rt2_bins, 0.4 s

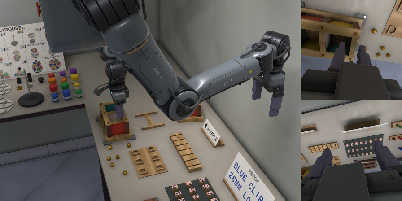R 546 -97 368, 0 0 -100, 0 -100 0, 94. L 147 355 128, 0 0 -100, 0 -100 0, 30. Base. Camera -82 -958 1035, 23 81 -54, 96 -29 -3

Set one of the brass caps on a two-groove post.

0 128 128 128 128 128 128 0 137 84 96 128 128 128 174 128 128 128
